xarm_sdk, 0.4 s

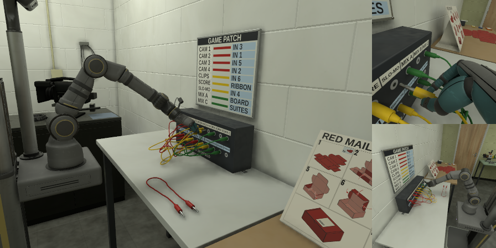R 597 -136 151, 63 -1 -77, 0 -100 1, 5, tips 13 26 104, 13 48 106, 6 38 52. Base. Camera -21 -1065 459, 50 83 -24, 86 -51 1
arm.set_servo_cartesian([597.3, -136.0, 150.8, 179.3, -39.4, 0.2])
arm.set_gripper_position(49)
arm.move_thumb(12.7, 25.9, 104.2)
arm.move_index(13.4, 48.1, 105.6)
arm.move_middle(5.6, 38.2, 52.3)
base.move(0.0, 0.0, 0.0)

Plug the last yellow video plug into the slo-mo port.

arm.set_servo_cartesian([602.2, -135.6, 149.4, 179.6, -32.9, -1.6])
arm.set_gripper_position(0)
arm.move_thumb(13.9, 37.3, 101.0)
arm.move_index(15.3, 37.2, 101.6)
arm.move_middle(5.5, 37.7, 52.9)
base.move(0.1, 0.0, 0.0)
